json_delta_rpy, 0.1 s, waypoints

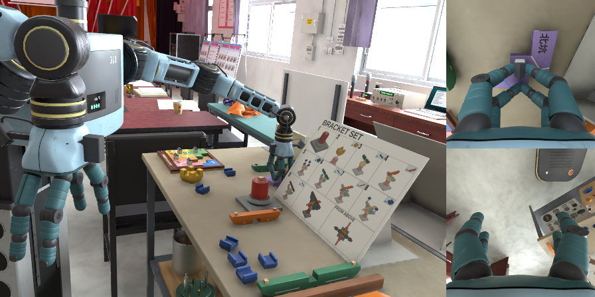R 269 -390 256, 0 0 -100, 0 100 0, 112, tips 19 -66 131, 19 66 131, -19 66 131, -19 -66 131. L 520 495 31, 0 -1 -100, 59 -81 0, 8, tips 18 11 130, 19 -14 131, -19 -4 128, -19 6 128. Base. Camera 535 -786 503, -16 94 -29, 98 19 6

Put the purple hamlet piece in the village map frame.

{"right": {"position": {"x": 0.0, "y": 0.2, "z": 0.1}, "rotation": {"roll": 0.0, "pitch": -0.1, "yaw": 0.0}}, "left": {"position": {"x": -0.1, "y": 0.2, "z": 11.5}, "rotation": {"roll": 0.5, "pitch": -0.2, "yaw": 0.0}, "grip": 0.00, "thumb": {"thumb_x": 0.0, "thumb_y": -20.4, "thumb_z": -10.4}, "index": {"index_x": 0.0, "index_y": 31.5, "index_z": -18.5}, "middle": {"middle_x": 0.0, "middle_y": 23.3, "middle_z": -15.3}, "ring": {"ring_x": 0.0, "ring_y": -22.4, "ring_z": -14.3}}}
